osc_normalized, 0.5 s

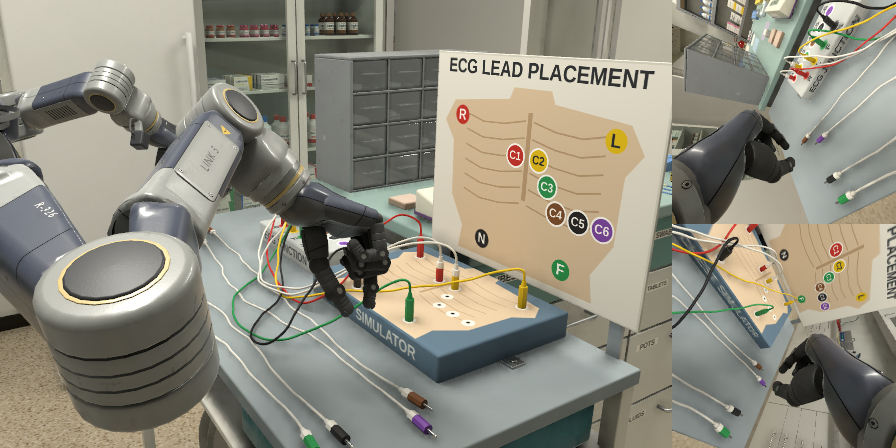R 441 -316 130, 3 -43 -90, 100 6 1, 5, tips 15 32 124, 15 62 126, 6 44 74, -10 41 66, -22 39 60. L 429 304 130, 3 44 -90, -100 7 0, 5, tips 15 -32 124, 16 -61 125, 7 -44 74, -10 -40 66, -21 -39 60. Base. Camera 108 -844 422, 48 82 -31, 86 -51 -1

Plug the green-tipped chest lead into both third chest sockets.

[-0.454, -0.171, -0.255, -0.542, -0.067, -0.067, 0.88, 0.000, 0.000, 0.000, 0.000, 0.000, 0.000, 0.000, 0.000, 0.000, 0.000, 0.000, 0.000, 0.000, 0.000, 0.000, -0.398, 0.124, -0.269, 0.525, -0.071, 0.089, 0.89, 0.000, 0.000, 0.000, 0.000, 0.000, 0.000, 0.000, 0.000, 0.000, 0.000, 0.000, 0.000, 0.000, 0.000, 0.000, 0.000, 0.000, 0.000]
